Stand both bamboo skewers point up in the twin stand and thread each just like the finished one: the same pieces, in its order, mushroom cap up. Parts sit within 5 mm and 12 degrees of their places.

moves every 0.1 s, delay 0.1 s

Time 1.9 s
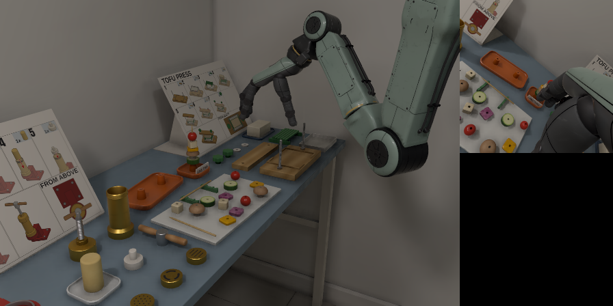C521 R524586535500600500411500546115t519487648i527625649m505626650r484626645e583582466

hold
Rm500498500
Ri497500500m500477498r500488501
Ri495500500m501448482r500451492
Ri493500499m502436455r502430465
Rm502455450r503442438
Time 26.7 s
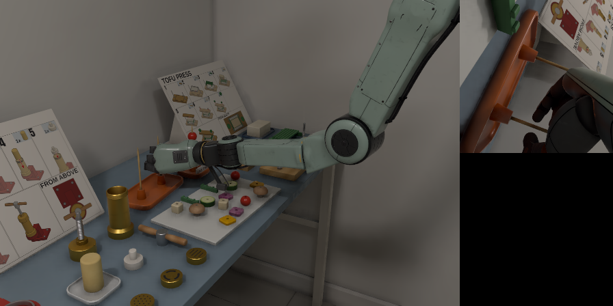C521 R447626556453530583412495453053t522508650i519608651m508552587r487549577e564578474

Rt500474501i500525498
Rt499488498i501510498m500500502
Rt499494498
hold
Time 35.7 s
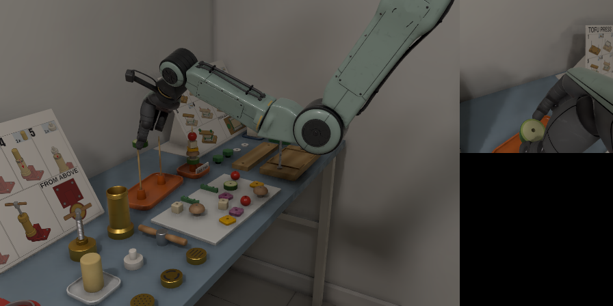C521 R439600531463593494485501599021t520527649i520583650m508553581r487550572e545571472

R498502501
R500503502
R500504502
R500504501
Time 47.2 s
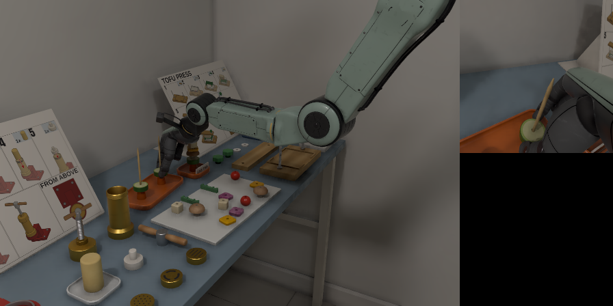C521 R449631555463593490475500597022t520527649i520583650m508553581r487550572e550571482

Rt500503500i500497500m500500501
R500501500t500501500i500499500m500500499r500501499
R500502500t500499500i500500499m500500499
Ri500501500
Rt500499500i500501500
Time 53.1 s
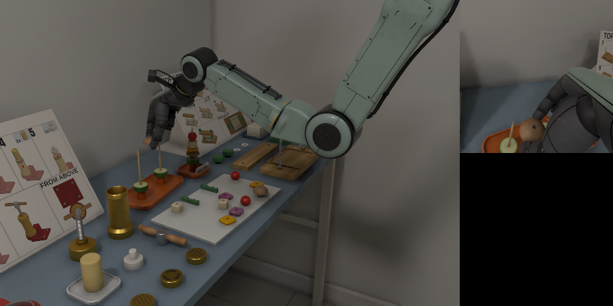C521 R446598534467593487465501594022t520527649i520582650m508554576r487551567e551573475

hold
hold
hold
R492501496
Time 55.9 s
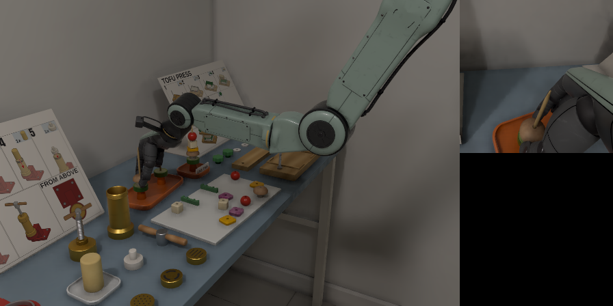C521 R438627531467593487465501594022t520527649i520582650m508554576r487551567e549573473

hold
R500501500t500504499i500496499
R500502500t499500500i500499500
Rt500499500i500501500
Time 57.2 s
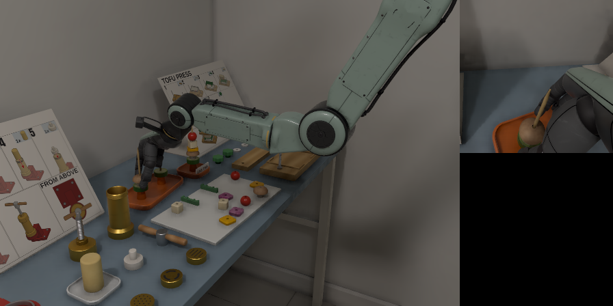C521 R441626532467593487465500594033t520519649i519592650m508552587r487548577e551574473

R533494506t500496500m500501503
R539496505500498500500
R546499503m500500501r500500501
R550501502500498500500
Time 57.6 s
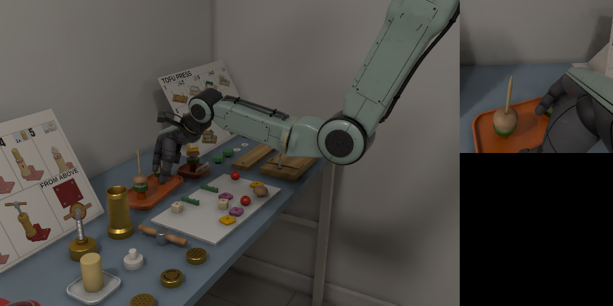C521 R456624534467593487463500593039t520516649i520596650m508553589r487548579e565579469

R552502501500498500500
R552502501499498500500
R552503500499498500500
R552503500500498499500
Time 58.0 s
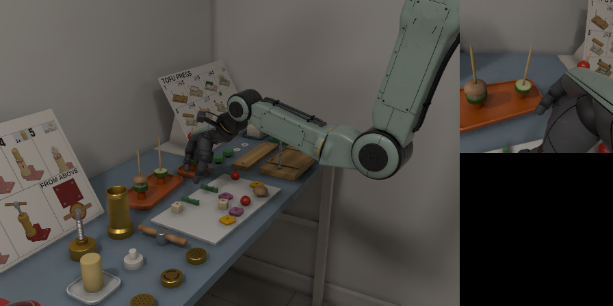C521 R479625535467593485460500592040t520515649i520597650m508553590r487548580e581583461

R552503500500498499500
R552503500500498500500
R551503500500498500500
R547503500
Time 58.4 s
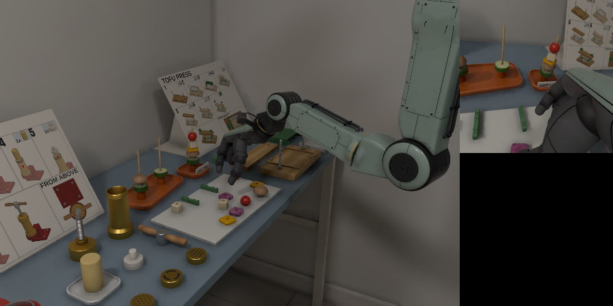C521 R505626534467593485457500590040t520515649i520597650m508553590r487548580e592583450

R540503500500499499500
R532503500500498499500
R527503501
R519502501
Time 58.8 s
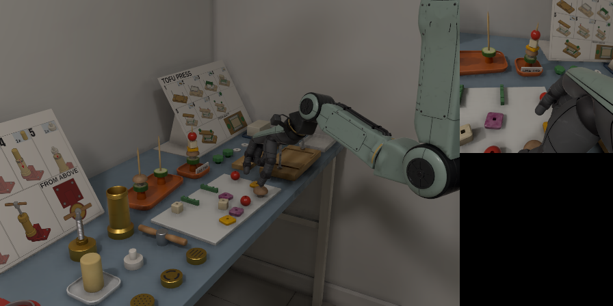C521 R519627534467593484455500589040t520515649i520597650m508553590r487548580e595583442

R509500500
hold
hold
hold
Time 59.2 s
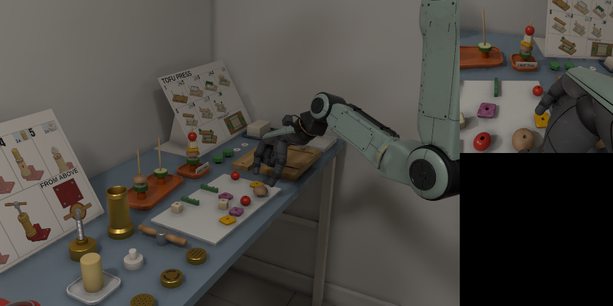C521 R523627534468593484455500590040t520515649i520597650m508553590r487548580e596583441

R497509499t500503500i500497500
R495516498t500505500i500495500
R496517498t500505500i500495500
R498515499t500504500i500495500
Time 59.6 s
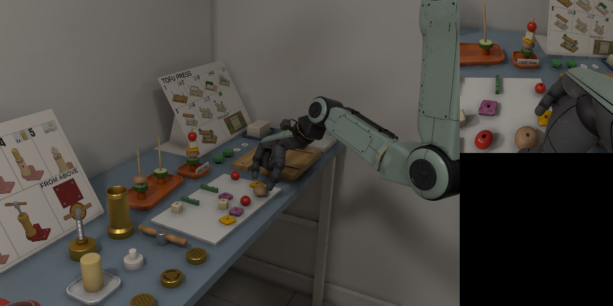C521 R521631534468593484455500589035t520519649i520593650m508553590r487548580e596583441

R499514499t500504500i500495500
R499511500i500495500
R500506500t500504500i500495500
R500501500t500504500i500495500
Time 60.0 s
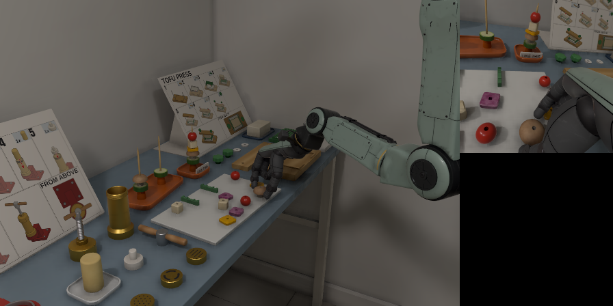C521 R521637534468593484455500589028t520523649i520588650m508552589r487548580e596583441

Rt500504500i500495500
Rt500504500i500494500
Rt499500500i500497500
Rt500503499i500496499m500500499r500500499
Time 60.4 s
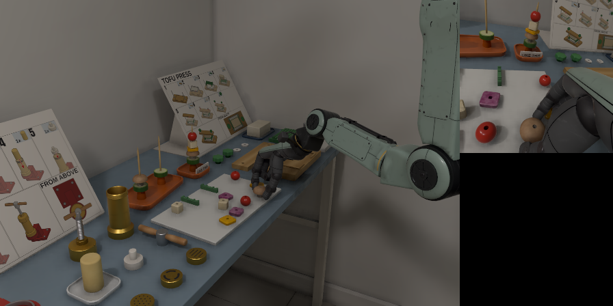C521 R521637534468593484455500590022t519526649i520583651m508552589r487548580e596583441

Rt501507499i501493498m500500496r500500497
Rt501508498i501493498r500500496
R500499500t501509499i501493499m500500496r500500496
R500493500m500500496r500500497
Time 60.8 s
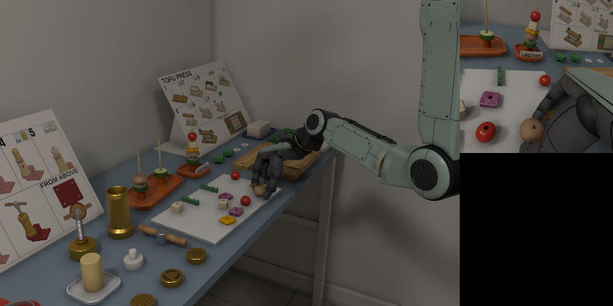C521 R521637533468593484455500590021t519527648i520582650m508553586r487548576e596583441

R499485501m500500496r500500497
R494479503i501492498m500500496r500500497
R487476505500501500500m500500496r500501497
R475473509m500500496r500501497
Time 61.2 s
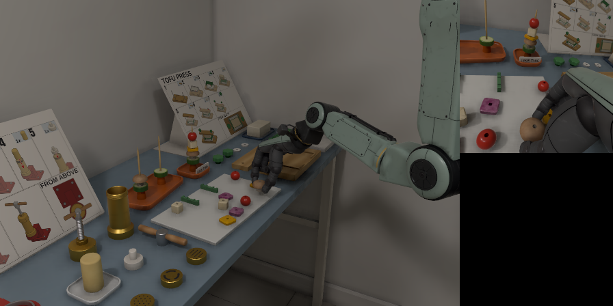C521 R519630534468593484456500590021t520527649i520582650m508553581r487548572e595583443

R465472513500501500500
R459474516499502500500m500501497r500501497
R455476517499502500500
R454477517500502500500
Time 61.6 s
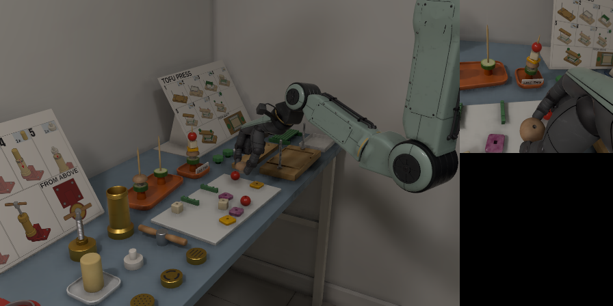C521 R500617541468593485459501591021t519527649i520582650m508554576r487550568e586583458

R454478517501502500500r500502499
R453479517501502501500
R453479518500502501500
R454480518500502500500
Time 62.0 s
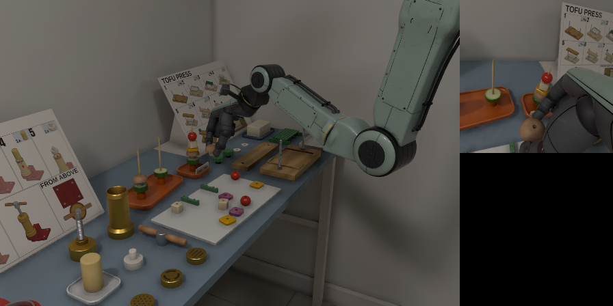C521 R482609548467593486461500592021t519527649i520582650m508554576r487552567e571580472

R455481517500502500500
R460483514
R466486511501501501500
R473489509501502501500
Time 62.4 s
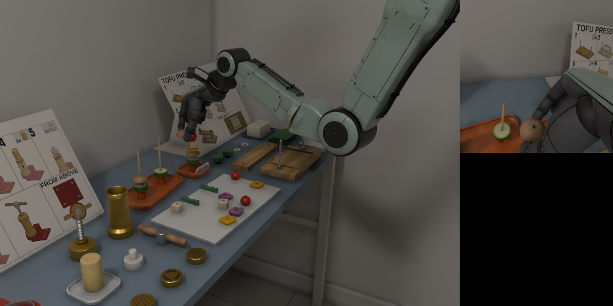C521 R461600556467593486463501593021t519527649i520582650m508554576r487552567e557574482

R479491508
R489495505
hold
hold
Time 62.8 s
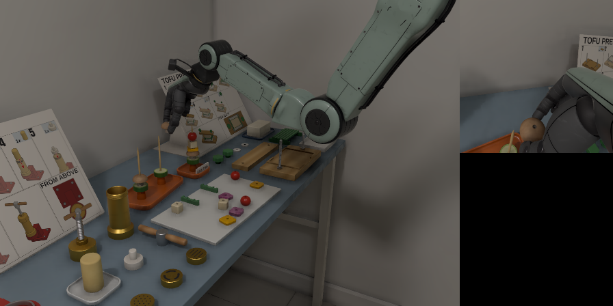C521 R455598558466593487465500594021t519527649i520582650m508554576r487552567e552571485

hold
R492501495
R485502492
R485502492
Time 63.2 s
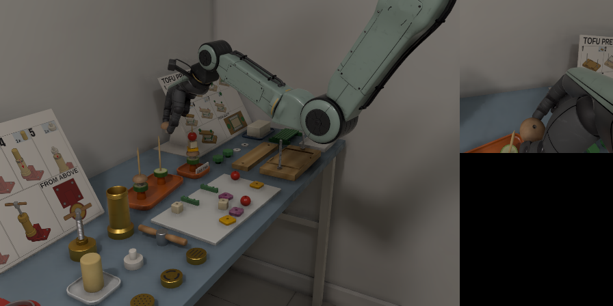C521 R452599556466593487465500594021t519527649i520582650m508554576r487552567e551570485

R488501494
R493501497
R498502500
R500503502
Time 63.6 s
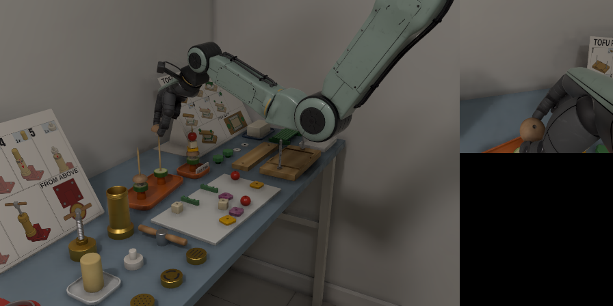C521 R449599555466593487465500594021t519527649i520582650m508554576r487552567e549570485

R500504502
R500504501
R500505501
R500507500
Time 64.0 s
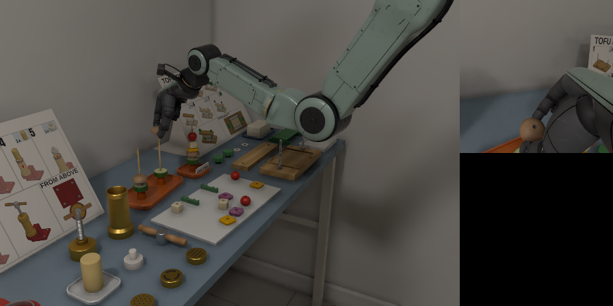C521 R449601555466593487465500594021t519527649i520582650m508554576r487552567e549570485

R501509499
R501512499
R500516500
R500523500
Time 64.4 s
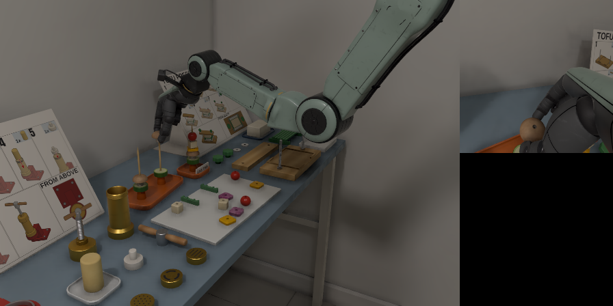C521 R449607555466593487465500594021t519527649i520582650m508554576r487552567e550570484

R500529500
R500531500
R500530500
R501525499
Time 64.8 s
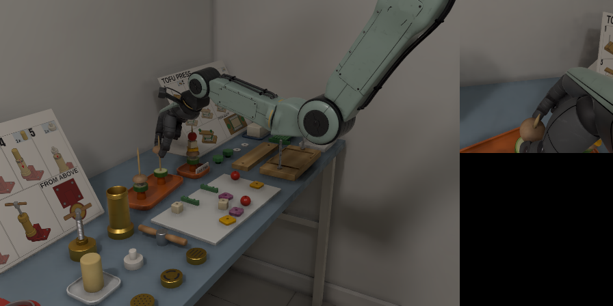C521 R449618555466593487465500593021t519527649i520582650m508554576r487552567e551571483

R501518499
R500513500
R500510500
R500506500
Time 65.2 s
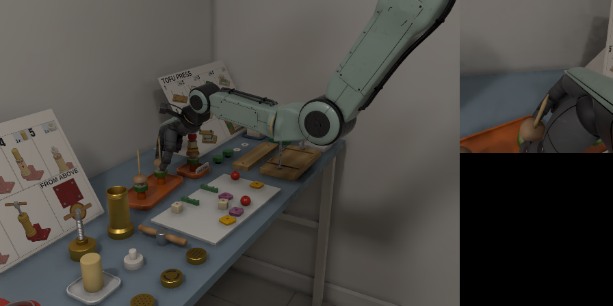C521 R449626555466593487465500594021t519527649i520582650m508554576r487552567e551571483

hold
hold
hold
Rt501507499i500495499
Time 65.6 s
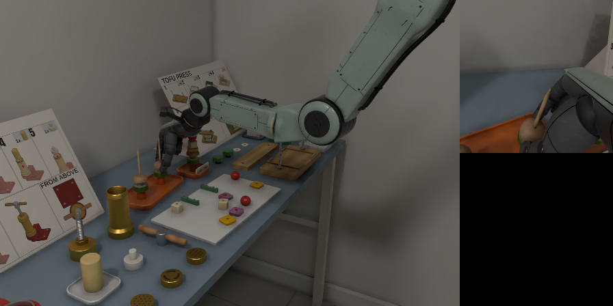C521 R449627555466593487465500594021t520527649i520582650m508554576r487552567e551571483

Rt501498501i499505502m500500502
Rt500485502i499519502m500499506r500498503
Rt500470501i499534500m500500507r500497507
Rt500467499i501535497m500500507r500498507
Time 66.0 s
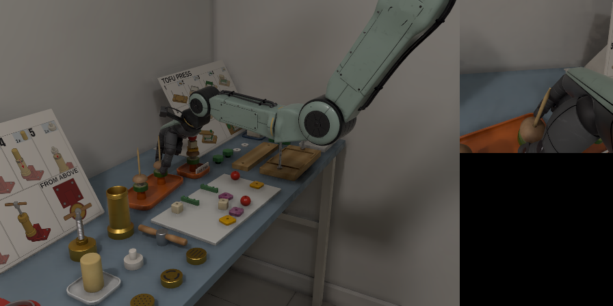C521 R449627555466593487465500594046t520512651i519603652m508553581r487550571e551571483

Ri501522496m500500507r500499507
Rt500487497m500500506r500499506
Rm500500504
hold
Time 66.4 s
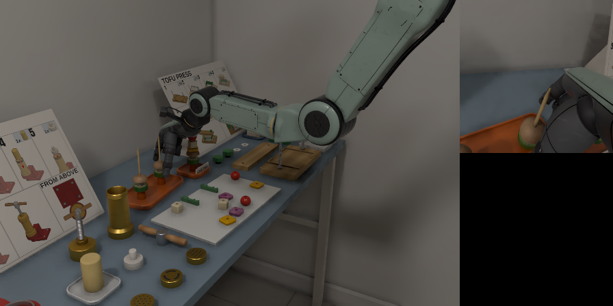C521 R449627555466593487465500594079t520488648i520621650m508553589r487548579e551571483

R500499500t500504501i500499500
R503490500500502499500t500509501i500496500
R507480500500505498500t500511501i500494500
R516476498501509498500t499511500i499495499
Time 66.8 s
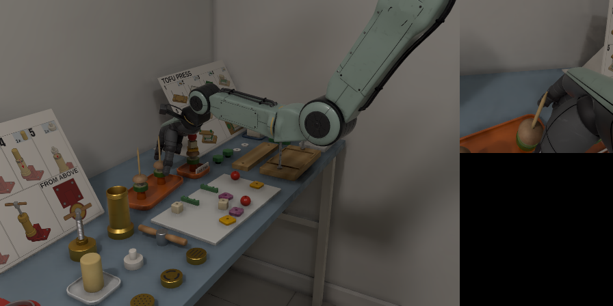C521 R451621555467594489470500595065t520498649i520611652m508553589r487548579e552572482

R525477495501512497500t499510500i499498498
R534482491501515496500t500511500i500499498
R541488489501517495500t500509498i500497499
R545496490500517495500t500510491i500493499
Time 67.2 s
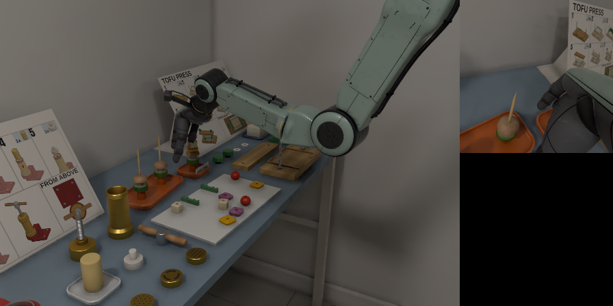C521 R465615552470595498490499599052t520509648i519609650m508553589r487548579e559576475

R547502492500517495500t501511485i500490496
R547508493500517494500t502510483i500490490
R546513495499517494500t502505490i502491486
R545517497499518494500t501504494i502491485
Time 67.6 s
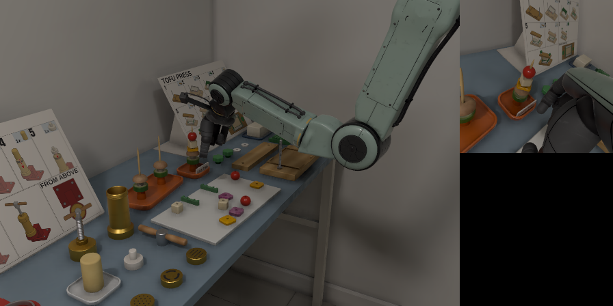C521 R486618549477597504516500599032t522522631i520594640m508553589r487548579e568580468

R545520498499518494500t500504498i500498500
R545521497499517494500t500506498i499500504m500499498r500500498
R545521498498517494500t500499500i501499496m500499500r500500501
R540519498498516495500t500499500i501498492m500500501r500500501
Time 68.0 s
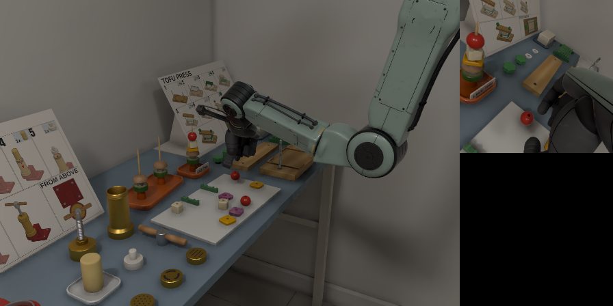C521 R506626548486599507542499591025t522527628i521590636m508552588r487548579e575582464

R534517498499513496500i501498494
R527514498499511497500t500498500i500501501
R522512498498509497500t501500500i500498500
R514508499499505498500
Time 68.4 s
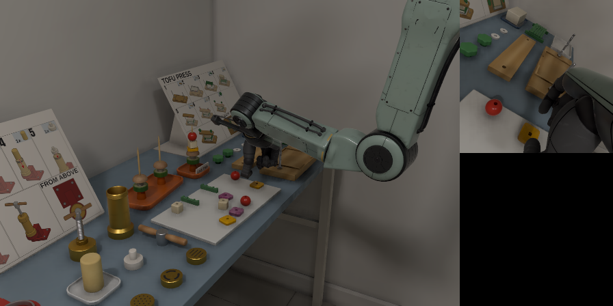C521 R519633547491599507557499582027t522524629i522589632m508553590r487548580e578582463

R505503500500502499500t500501500
hold
hold
R497508502
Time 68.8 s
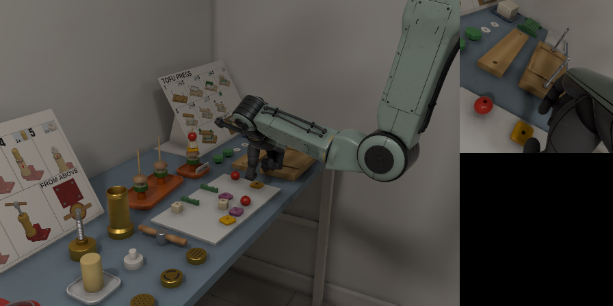C521 R520634548492599507558499581026t522525629i522587631m508553590r487548580e578582462

R495516503
R496517503
R498515501
R499513500
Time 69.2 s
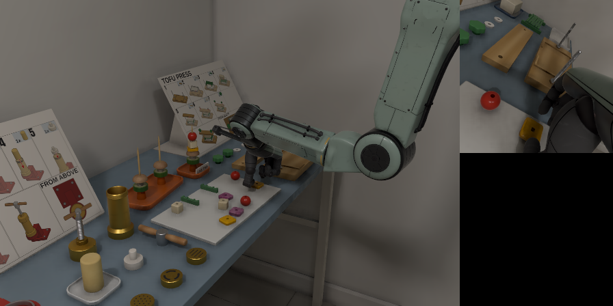C521 R519641549492599507558499581026t522525629i522587631m508553590r487548580e576582464

R500510500
R500505500
hold
hold
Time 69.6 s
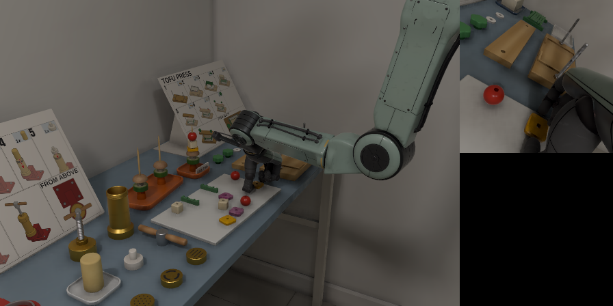C521 R519643549492599507558499581025t522525629i522587630m508553590r487548580e576582464

Rt500503500i500496500
Rt500505500i500495500
hold
Rt500503500i500495500
Rt500502500i500495500
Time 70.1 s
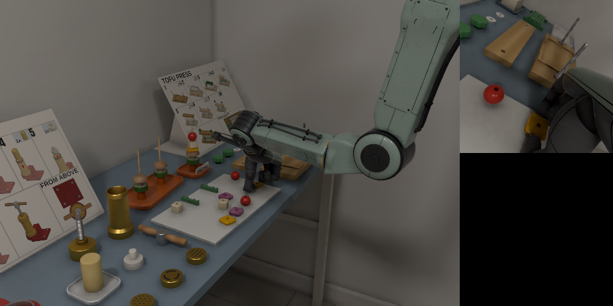C521 R519643549492599507558499581018t522530629i523582630m508553590r487548580e576582464

Rt500502500i501495500
Rt500499500i500499500
Rt500501499i500498499m500500497r500500497
Rm500499496r500500496
Rt501504499i501496499
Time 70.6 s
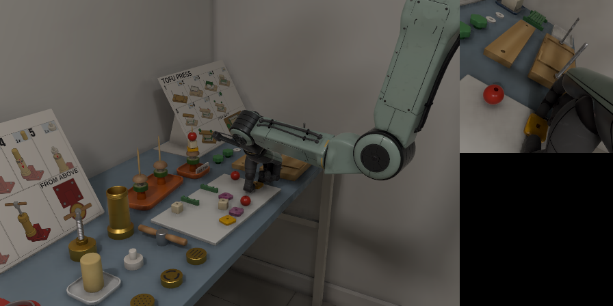C521 R519643549492599507558499581017t522530628i523579630m508553588r487548578e577582464

Rm500500496r500500496
Rm500500496
Rm500500496r500500497
R500497501m500500496r500501497
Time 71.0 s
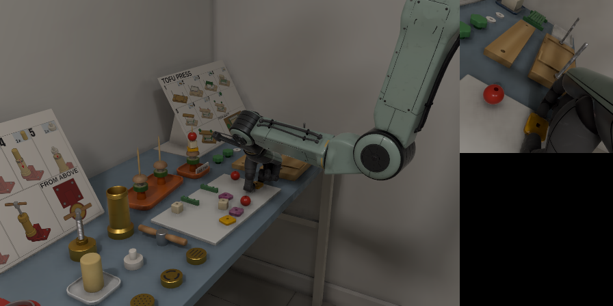C521 R519643549492599507558499581015t523532628i523579631m508552583r487548574e577582464

R500490501
R497483500500499500500t499502499m500501497r500501498
R492478500500498500500r500501498
R483475501500497500500
